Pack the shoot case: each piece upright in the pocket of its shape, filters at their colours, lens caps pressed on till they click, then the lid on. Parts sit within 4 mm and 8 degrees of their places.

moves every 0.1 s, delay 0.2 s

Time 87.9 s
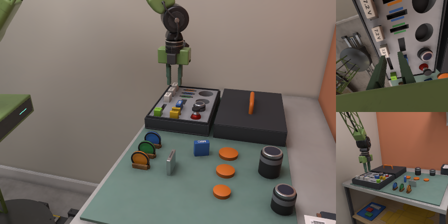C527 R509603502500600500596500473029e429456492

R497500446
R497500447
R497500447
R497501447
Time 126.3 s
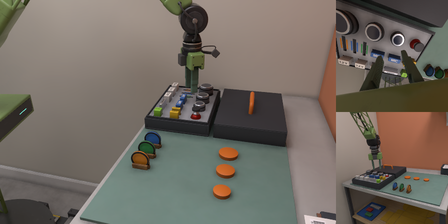C527 R521602487500600500523500403046e435460485

R472500450499511500496
R473500450499510500500
R473500451500510501496
R472500450500511501500
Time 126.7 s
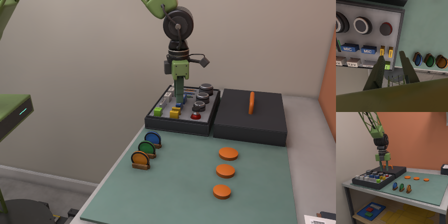C527 R509602466501600500507500400037e428455473

R472501450499511500495
R472500450499511500500
R473503451500511500496
R473507451500510501500
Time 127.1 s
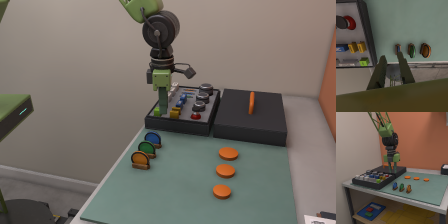C527 R497602444501600500490500400028e422452460

R475513454500510501500
R478520459500509500500
R483524469499506500500
R490524482499504500500
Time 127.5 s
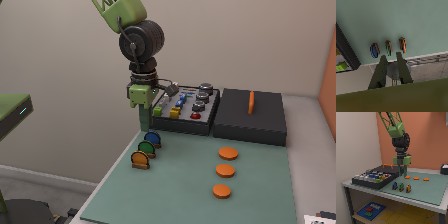C527 R487607424500600501476501403024e419453448

R496519493
R498513498
R500506500
hold
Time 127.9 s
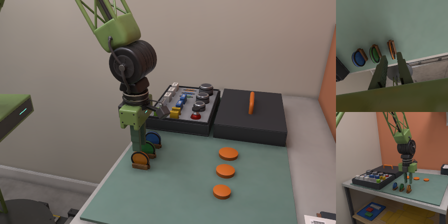C527 R484616419500600500472500404024e423457443

hold
R500500500
hold
R500502500
R501507500
R501512500500499500500
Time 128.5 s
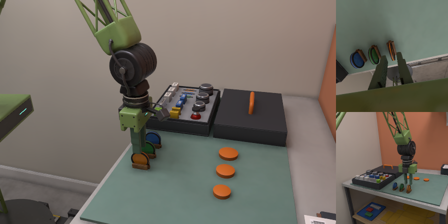C527 R484616419500600500472500404024e424457443

R500515500
R500514500
R500512500
R500508500
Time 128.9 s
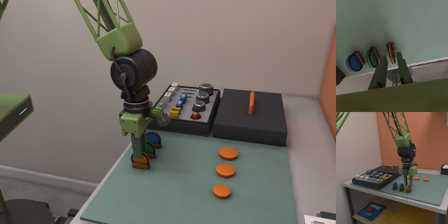C527 R484622419500600500473500404024e427460441

hold
hold
R500500500500500500476
hold
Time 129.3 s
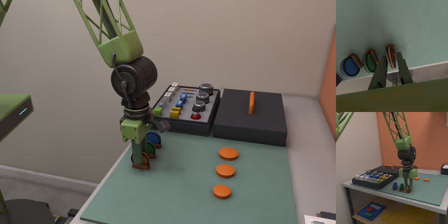C527 R484624419500600500473500404024e429462441

hold
hold
hold
hold
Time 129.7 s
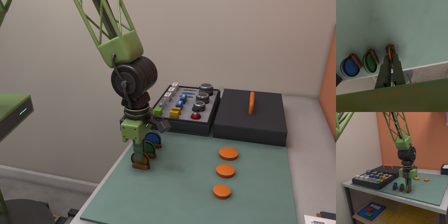C527 R484624419500600500473500404007e429462441

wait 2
R500491500
R500480501
R502467507
R506460514
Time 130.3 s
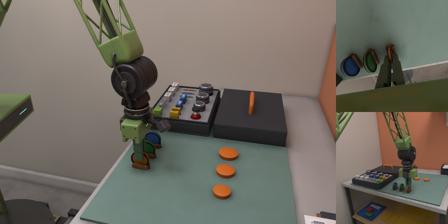C527 R484622419500600500473500404007e426459442

R510462527
R514469539
R518479547
R519487550
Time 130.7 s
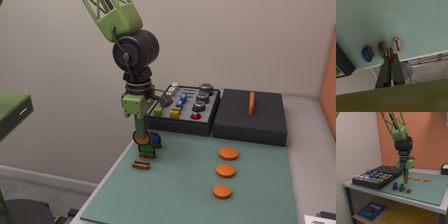C527 R487606428501600500473500404007e419451452

R519494551
R519498552
R519499552
R520500552
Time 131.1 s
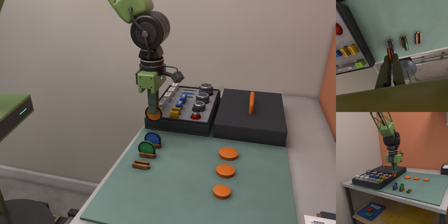C527 R495601449500600500473500404007e421451465

R519500552
R519500552
R519500552
R520500552
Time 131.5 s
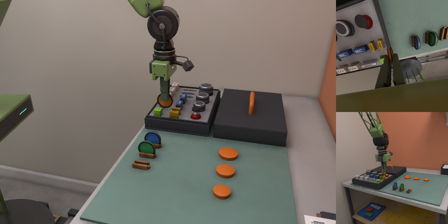C527 R503601472500600500473500404007e425453478

R519501552
R519500552
R519501552
R519501552
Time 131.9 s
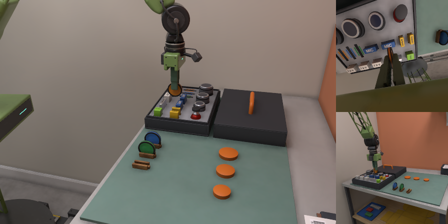C527 R511601495500600500473500404007e430457491

R520502551
R519505551
R518510548
R515513542
